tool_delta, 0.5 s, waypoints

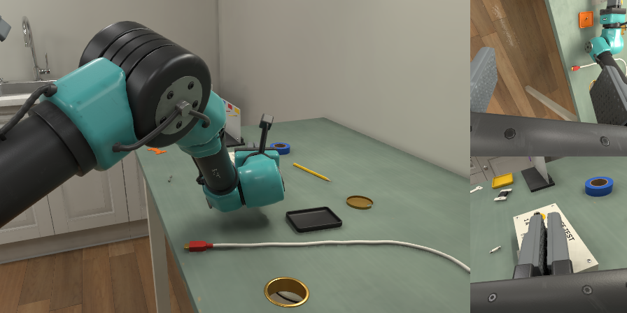R 40 310 881, -5 -1 100, 100 0 5, 4. L -437 46 693, 49 74 46, 87 -47 -17, 94. Camera 394, 0 35 94, 100 1 0

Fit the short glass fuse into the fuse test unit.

R491500500500499500496 L500500500
